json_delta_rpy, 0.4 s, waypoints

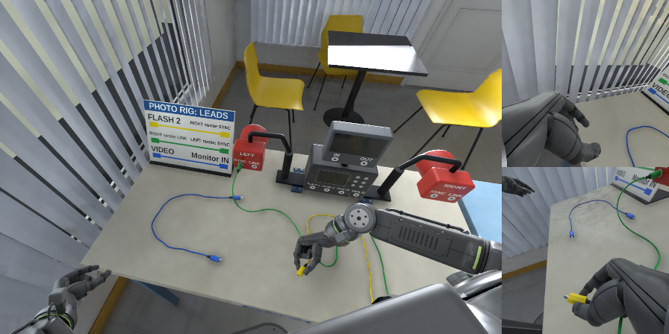R 256 -195 69, -63 46 -63, 76 53 -37, 3, tips 14 29 104, 13 51 104, 6 38 52, -9 36 47, -19 35 43. L 360 281 129, 56 -53 -63, -56 -81 17, 15, tips 12 -20 104, 12 -59 105, 6 -37 63, -8 -34 56, -18 -33 50. Base. Head -15 50. Camera 126 -20 685, 62 -17 -77, -26 -97 0

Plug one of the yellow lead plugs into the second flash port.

{"right": {"position": {"x": 38.1, "y": -27.9, "z": 13.3}, "rotation": {"roll": -12.2, "pitch": 3.7, "yaw": -28.4}, "grip": 0.00, "thumb": {"thumb_x": 0.9, "thumb_y": 15.8, "thumb_z": -5.9}, "index": {"index_x": 3.0, "index_y": -15.0, "index_z": -6.0}, "middle": {"middle_x": 0.0, "middle_y": 0.0, "middle_z": -0.1}, "ring": {"ring_x": -0.2, "ring_y": 0.2, "ring_z": 0.0}, "little": {"little_x": 0.5, "little_y": -0.7, "little_z": 0.8}}, "left": {"position": {"x": -0.1, "y": -0.1, "z": 0.0}, "rotation": {"roll": 0.0, "pitch": -0.2, "yaw": 0.0}, "thumb": {"thumb_x": -0.1, "thumb_y": -0.1, "thumb_z": 0.0}, "index": {"index_x": -0.2, "index_y": -0.1, "index_z": 0.0}, "middle": {"middle_x": 0.0, "middle_y": 0.0, "middle_z": 0.1}, "ring": {"ring_x": 0.0, "ring_y": 0.0, "ring_z": 0.1}, "little": {"little_x": 0.2, "little_y": 0.0, "little_z": 0.1}}, "base": {"forward": 0.0, "left": -0.6, "turn_left": 0.0}, "head": {"pan": 0.0, "tilt": -0.1}}
